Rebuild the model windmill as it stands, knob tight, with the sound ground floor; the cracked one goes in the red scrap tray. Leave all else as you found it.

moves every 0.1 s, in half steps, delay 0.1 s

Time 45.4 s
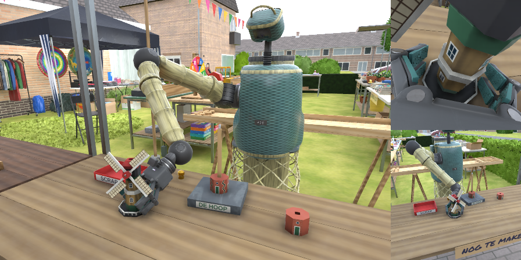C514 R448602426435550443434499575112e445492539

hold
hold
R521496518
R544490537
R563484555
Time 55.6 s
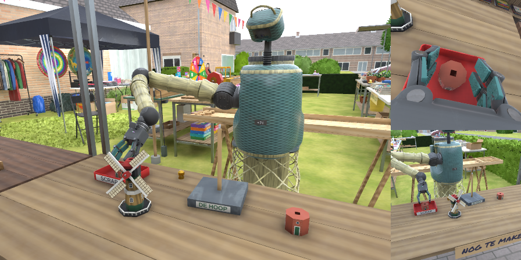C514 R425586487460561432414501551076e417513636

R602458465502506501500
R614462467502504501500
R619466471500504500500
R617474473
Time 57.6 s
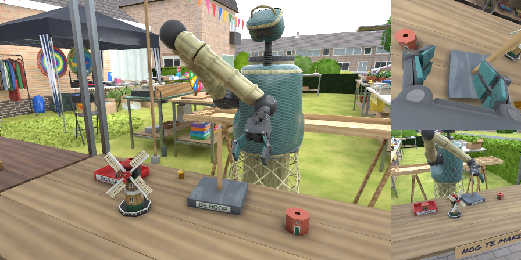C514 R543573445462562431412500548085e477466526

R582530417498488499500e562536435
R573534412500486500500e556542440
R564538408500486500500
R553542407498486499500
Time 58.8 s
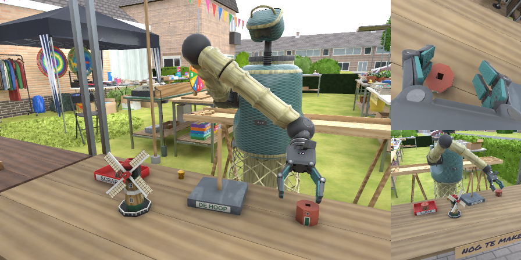C514 R571588409474561425405500533085e501483502

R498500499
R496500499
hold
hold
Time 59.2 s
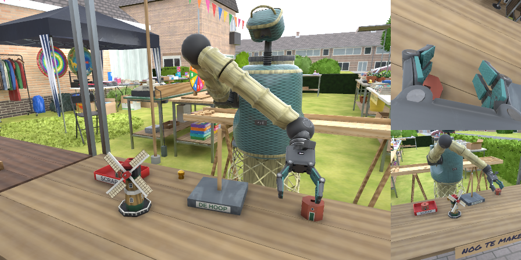C514 R571588409474561425405500533085e501483502

hold
R518490520500502500500e506494500
R539480540500506500500e522486499
R563478561500508500500e544478497
R578486571500510500500e563480491
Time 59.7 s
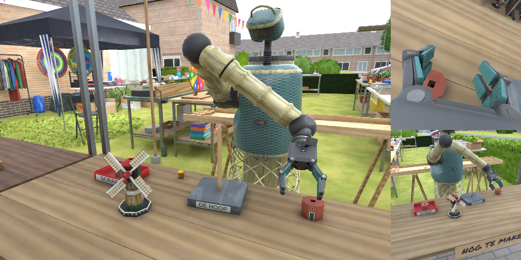C514 R573586412474561426406500534085e503481502

R563508555502512501500e561498484
R540528530502510501500e548516479
R519524511500506500500
hold
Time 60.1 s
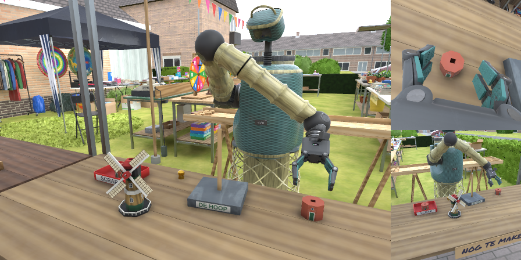C514 R588587424467562428409500541085e514481499

hold
hold
R494516487500504500489
R488530474500506500500
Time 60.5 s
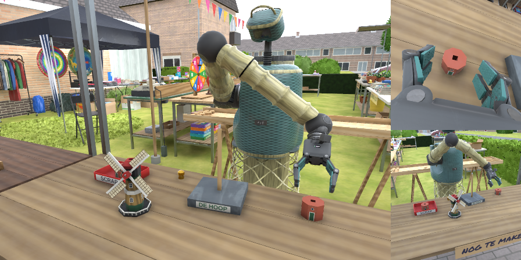C514 R588588425467562428409500542085e516481498

R485542467502508501500
R483544464502510501500
R486540467500510500500e505540481
R486534474500508500500
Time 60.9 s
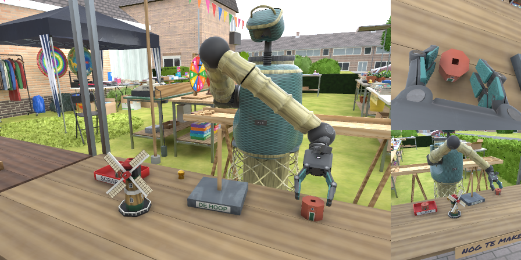C514 R585596418462562431412500548074e518487494

R490520486
hold
R502498501
R500498500500500500472
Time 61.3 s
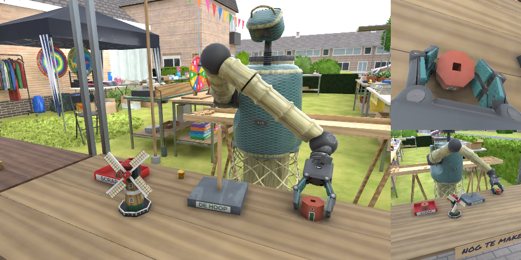C514 R583601414460562433414500551074e519492492

hold
hold
hold
hold
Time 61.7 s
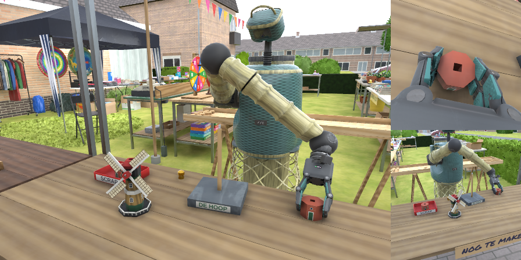C514 R583600414460562433414499551058e519492492

hold
hold
hold
R502500501
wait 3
R502480501
R497456503
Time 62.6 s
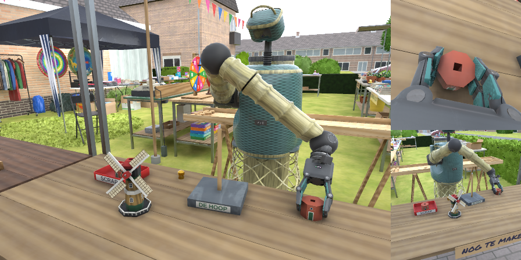C514 R584600414460562433414499551057e519492492

R476428514498498499500e461450530
R452408527498496499500e433434548
R437398532500494500500e422426561
R436396534e424426568
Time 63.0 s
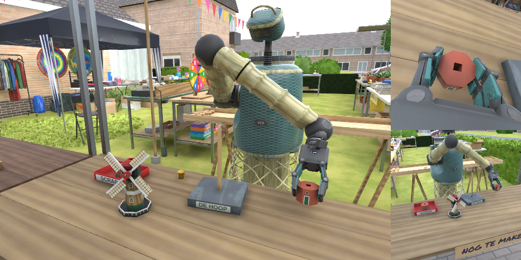C514 R578586417461562431413500550057e511482499

R437398532502496501500e426430575
R435398532502496501500e424436579
R431398532500496500500e422442584
R427400531500496500500e423448589
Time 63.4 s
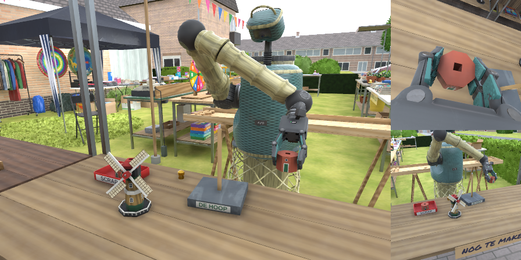C514 R564564425464562430411500546057e494467515

R424404532500496500500e422456591
R421406530500496500500e421464594
R416412531500496500500e422474597
R412422531500494500500e418484600
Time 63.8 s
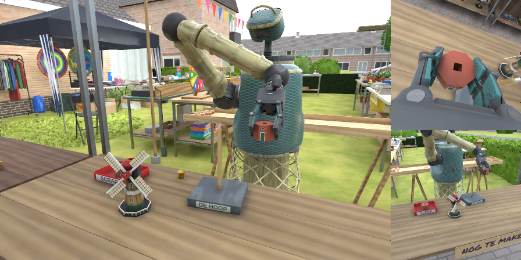C514 R548543431467562429410500543057e477457535

R402438534500494500500e413498602
R397458537502492501500e413514598
R412484530502492501500e426522579
R439502522499494502500e449522552
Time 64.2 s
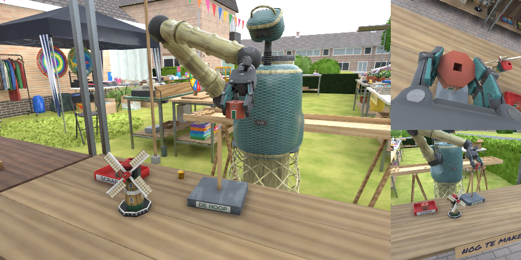C514 R527529439471562427407500538057e458457557

R471508510
R492504504
R500500500502500501500
hold
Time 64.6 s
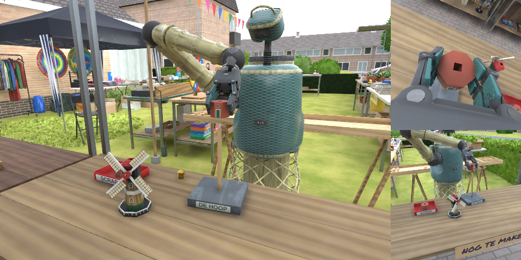C514 R518530442472562426406500535057e451460564

hold
R501512498500502500500
R499526497
R498534499500502500500
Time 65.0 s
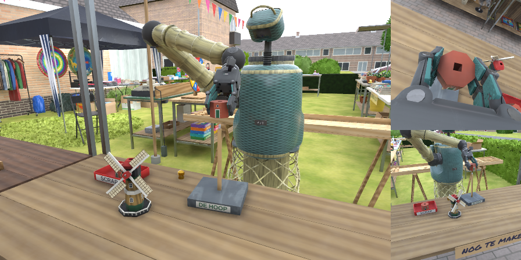C514 R518530442472562427406500535057e451460564

R500534500
R502536501
R502542501e494520481
R500558500e491528473
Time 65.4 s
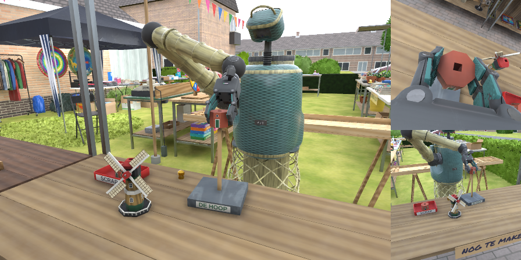C514 R518538442471562427407500536057e451462561

R500578500500500500500e493534466
R500592500e494540457
R500600500e494546453
R500606500e495552451
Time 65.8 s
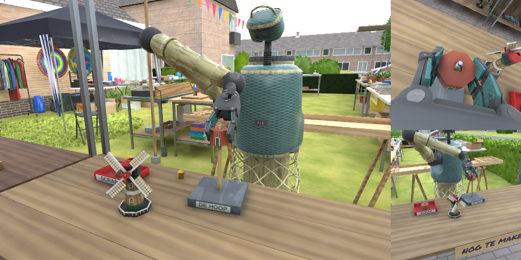C514 R518555442471562427407500536057e449469553

R500606500e497556450
R500602500e496558452
R500596500e495558456
R500578500
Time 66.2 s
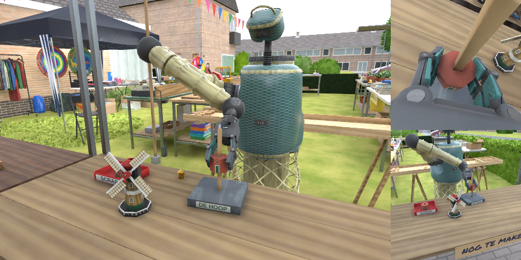C514 R518577442471562427407500536057e448481542

R500556500
R500540500
R500530500
R500516500
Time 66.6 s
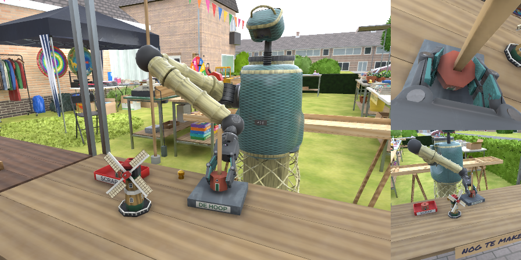C514 R518591442471562427407500536057e448490536

hold
hold
R500504500500500500523
hold
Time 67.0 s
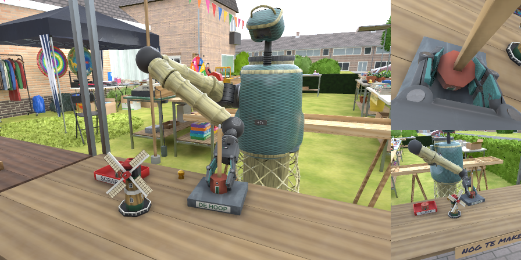C514 R518593442471562427407499536057e448491535

hold
hold
hold
hold
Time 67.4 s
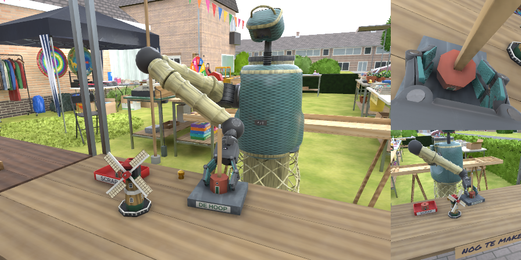C514 R518594442471562427407499536080e448491535

R506492517
R514484537
R522476557
R521474570500504500532
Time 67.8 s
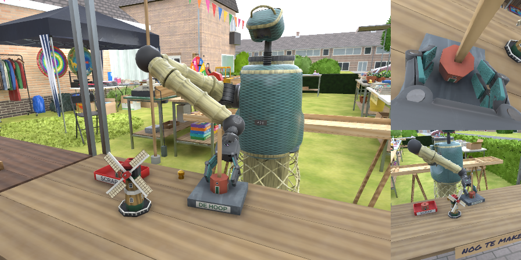C514 R519592446471562427407499536080e448490536

R482466572497518501500
R435460566496532500500
R401462544492540504500e467492556
R382470519492542505500
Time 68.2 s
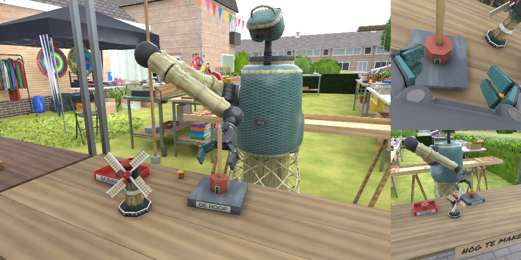C514 R512583462460560431414501550112e445485544

R378486483491538507500
R379502458493530508500
R387526441495522507500
R397542432495518507500e487540484
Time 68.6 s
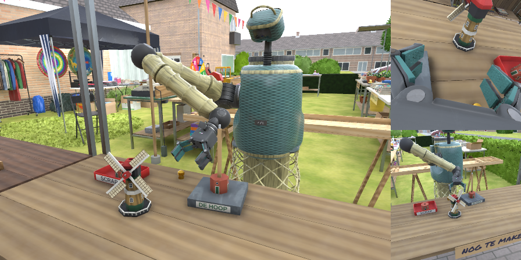C514 R487582457441554440429500570112e439486552

R406556431496512505500
R416564433497508503500
R435558446497504503500
R455546460
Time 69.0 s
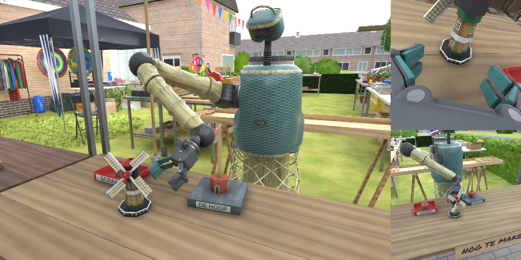C514 R467594443435551444435500576112e437495548

R475524480
R491508495500500500500
hold
hold
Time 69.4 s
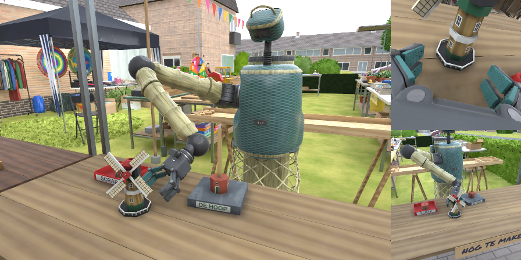C514 R463599439434550444435500576112e437499546

hold
hold
R486502486
R472506473
R464508465
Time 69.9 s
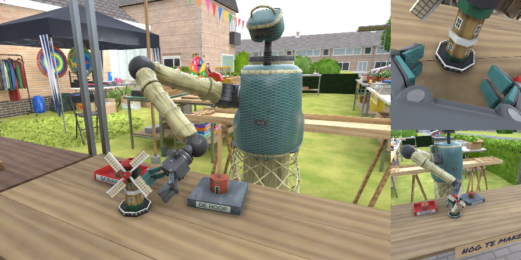C514 R461599437434550444435500576112e437500545

R462508465
R463506467e497514497
R468506471e497514497
R473504475e500508496
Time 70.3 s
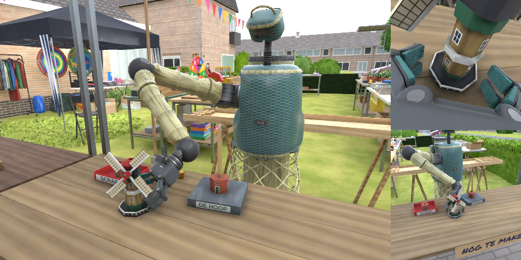C514 R452601430434550444435500576112e437502544

R476502478e499506497
R485502488
hold
hold
